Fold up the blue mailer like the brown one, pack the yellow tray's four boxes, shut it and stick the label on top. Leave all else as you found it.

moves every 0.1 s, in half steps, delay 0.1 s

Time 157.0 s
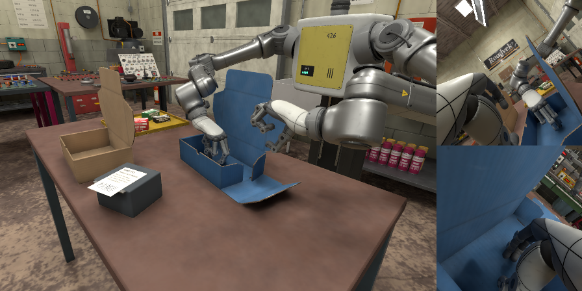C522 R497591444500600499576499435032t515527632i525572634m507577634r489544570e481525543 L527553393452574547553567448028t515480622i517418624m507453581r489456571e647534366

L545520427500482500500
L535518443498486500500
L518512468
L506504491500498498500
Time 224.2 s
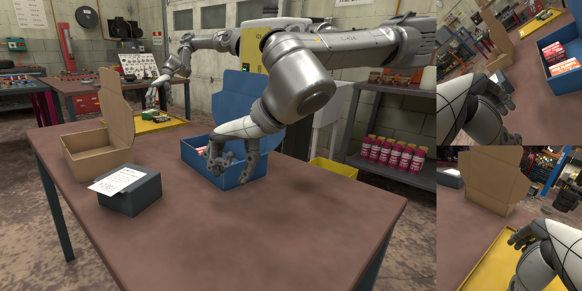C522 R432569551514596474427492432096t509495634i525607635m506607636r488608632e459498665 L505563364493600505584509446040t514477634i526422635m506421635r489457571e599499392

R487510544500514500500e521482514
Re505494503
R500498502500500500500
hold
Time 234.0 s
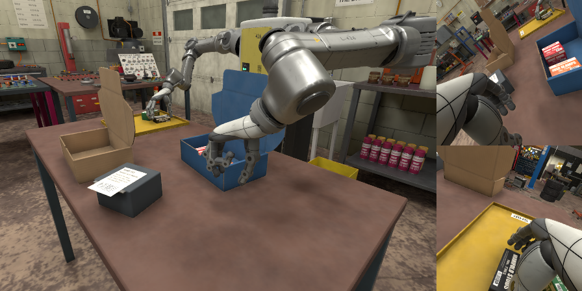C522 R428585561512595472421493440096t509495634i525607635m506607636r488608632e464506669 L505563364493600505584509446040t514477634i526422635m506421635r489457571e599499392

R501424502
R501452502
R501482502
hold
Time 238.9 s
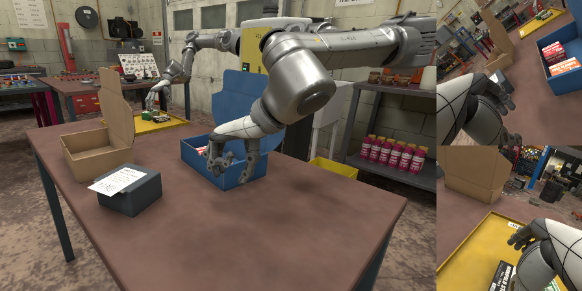C522 R428578561512595473421493440096t509495634i525607635m506607636r488608632e464497669 L505563364493600505584509446040t514477634i526422635m506421635r489457571e599499392

R501558502e495546495
R501546502
R501524502
hold
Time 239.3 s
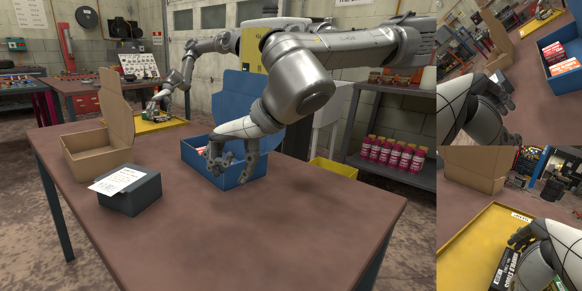C522 R428589561512595473421493440096t509495634i525607635m506607636r488608632e464507668 L505563364493600505584509446040t514477634i526422635m506421635r489457571e599499392

hold
R502468500
R502436500
R501418502
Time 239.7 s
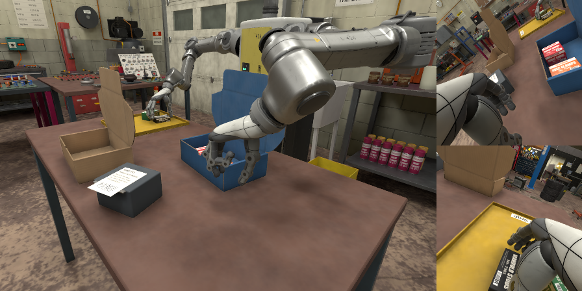C522 R428585561512595473420493440096t509495634i525607635m506607636r488608632e464506669 L505563364493600505584509446040t514477634i526422635m506421635r489457571e599499392

R501422502
R501450502
hold
hold
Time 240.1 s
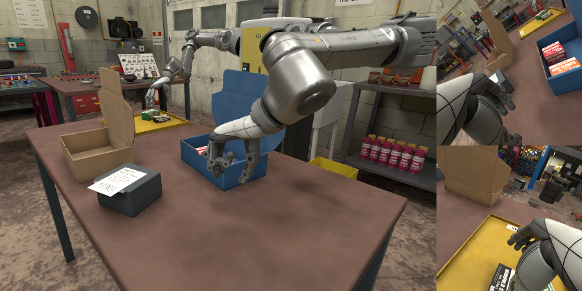C522 R428572561512595473421493440096t509495634i525607635m506607636r488608632e464493669 L506563364493600505584509446040t514477634i526422635m506421635r489457571e599499392

hold
hold
R502516500
R502536500
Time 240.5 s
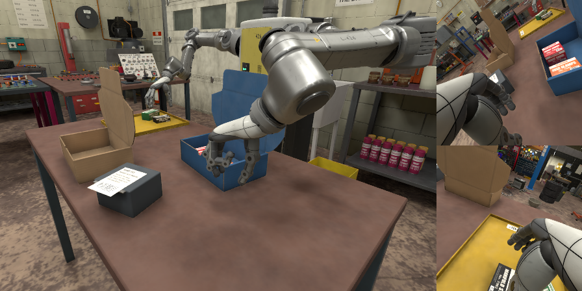C522 R428573561512595473421493440096t509495634i525607635m506607636r488608632e464493669 L505563364493600505584509446040t514477634i526422635m506421635r489457571e599499392

R500554502
R500562502
R501560502
R504548501
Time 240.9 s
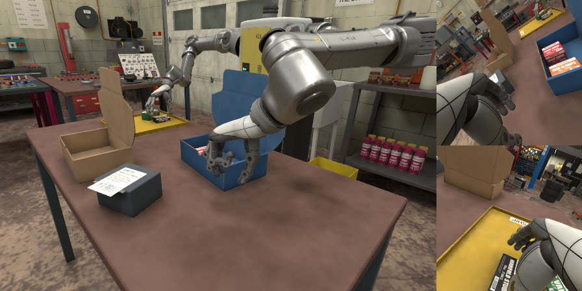C522 R427585561513595473421493440096t509495634i525607635m506607636r488608632e464502669 L505563364493600505584509446040t514477634i526422635m506421635r489457571e599499392

R504524501
R502508500
hold
hold
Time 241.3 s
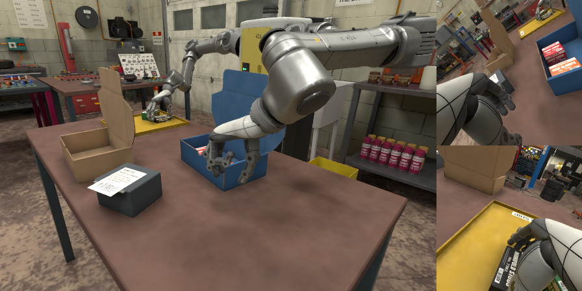C522 R428589561512595473421493440096t509495634i525607635m506607636r488608632e464509669 L505563364493600505584509446040t514477634i526422635m506421635r489457571e599499392

R501466502
R501432502
R501418502
R501426502
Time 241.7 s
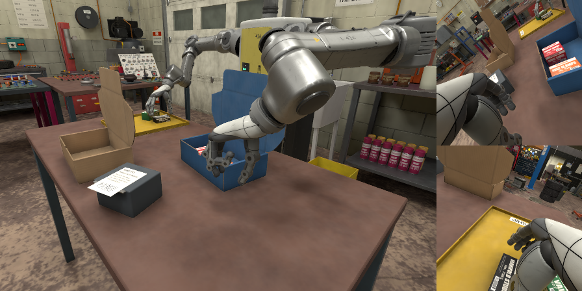C522 R428581561512595473420493440096t509495634i525607635m506607636r488608632e464503669 L505563364493600505584509446040t514477634i526422635m506421635r489457571e599499392

R501452502
hold
hold
hold
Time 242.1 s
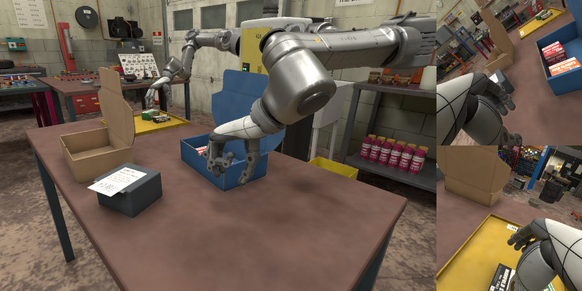C522 R428573561512595473420493440096t509495634i525607635m506607636r488608632e465494670 L505563364493600505584509446040t514477634i526422635m506421635r489457571e599499392

R501498502
R502500500
R502516500e492508498
R501536502e491526494
R500554502
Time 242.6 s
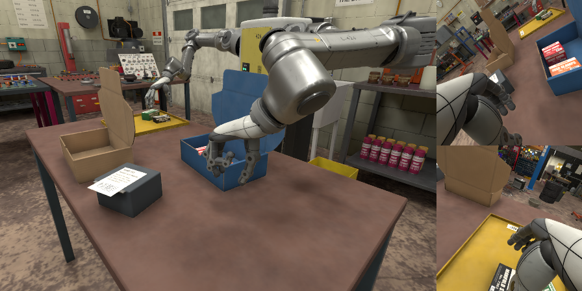C522 R428574561512595473421493440096t509495634i525607635m506607636r488608632e464494669 L505563364493600505584509446040t514477634i526422635m506421635r489457571e599499392

R501562502
R501558502
R501546502
R502524500
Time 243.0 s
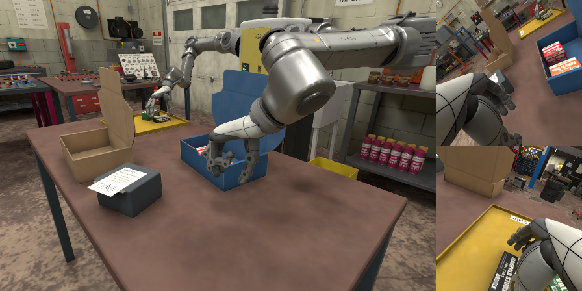C522 R428586561512595473421493440096t509495634i525607635m506607636r488608632e463505669 L505563364493600505584509446040t514477634i526422635m506421635r489457571e599499392

R502506500
hold
hold
R501468502
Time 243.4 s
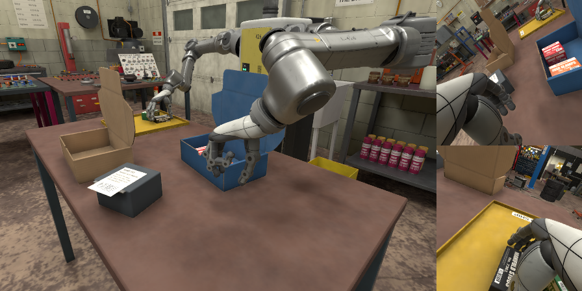C522 R428589561512595473421493440096t509495634i525607635m506607636r488608632e463508668 L505563364493600505584509446040t514477634i526422635m506421635r489457571e599499392

R501436502
R501418502
R501424502
R501452502
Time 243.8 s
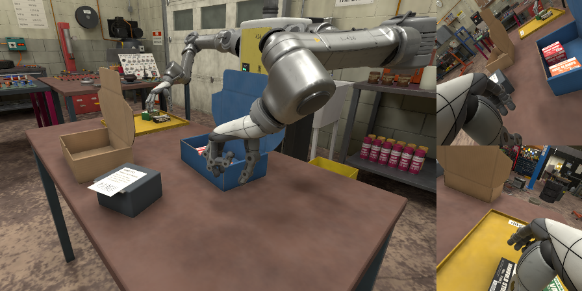C522 R428577561512595473420493440096t509495634i525607635m506607636r488608632e464499669 L505563364493600505584509446040t514477634i526422635m506421635r489457571e599499392

R500482500
R500498502
hold
R501502502
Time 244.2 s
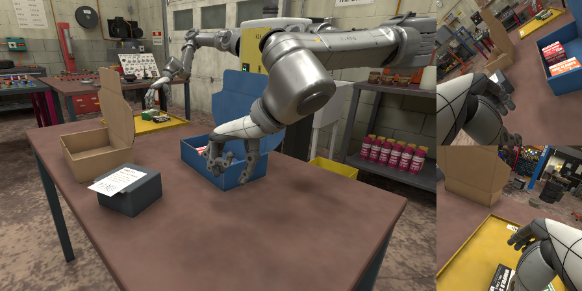C522 R428573561512595473421493440096t509495634i525607635m506607636r488608632e464493669 L505563364493600505584509446040t514477634i526422635m506421635r489457571e599499392

R502516500
R501534502
R501554502
R501564502
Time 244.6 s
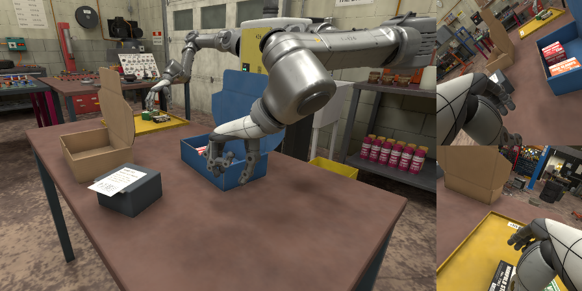C522 R428578561512595473420493440096t509495634i525607635m506607636r488608632e464497669 L505563364493600505584509446040t514477634i526422635m506421635r489457571e599499392

R501558502
R501544502
R502524500
hold
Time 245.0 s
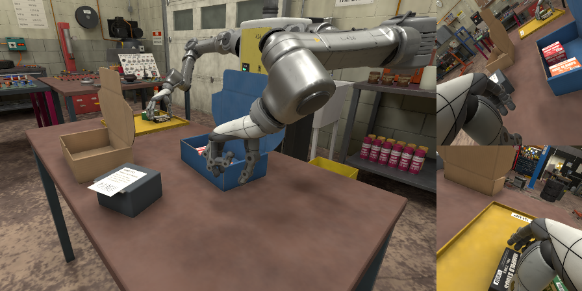C522 R428589561512595473420493440096t509495634i525607635m506607636r488608632e464507669 L505563364493600505584509446040t514477634i526422635m506421635r489457571e599499392

R502500500
hold
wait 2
R501466502
R501434502e494436500
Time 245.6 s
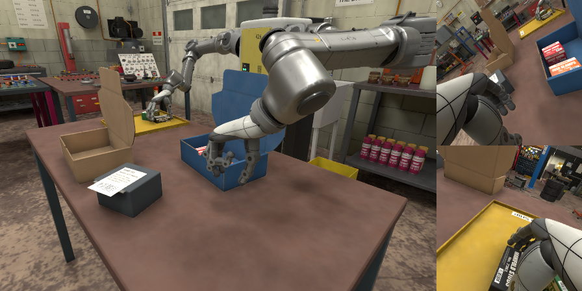C522 R428589561512595473421493440096t509495634i525607635m506607636r488608632e464509669 L505563364493600505584509446040t514477634i526422635m506421635r489457571e599499392

R501418502
R501424502
R501452502
R501482502
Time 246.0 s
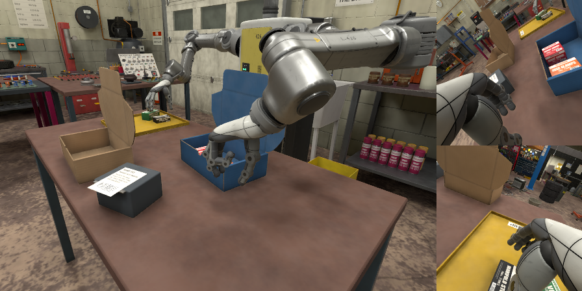C522 R428575561512595473420493440096t509495634i525607635m506607636r488608632e464495669 L505563364493600505584509446040t514477634i526422635m506421635r489457571e599499392

hold
hold
hold
R502516500
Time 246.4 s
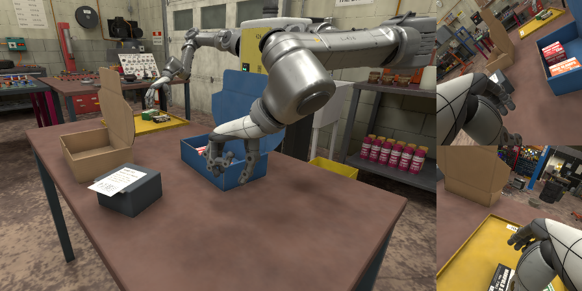C522 R428573561512595473420493440096t509495634i525607635m506607636r488608632e464493669 L505563364493600505584509446040t514477634i526422635m506421635r489457571e599499392

R502536500
R500554502
R501564502
R502558500
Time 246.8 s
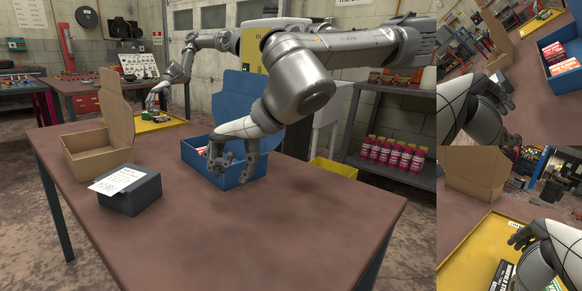C522 R428579561512595473421493440096t509495634i525607635m506607636r488608632e464499669 L505563364493600505584509446040t514477634i526422635m506421635r489457571e599499392

R502546500
R502524500
R501508502
hold
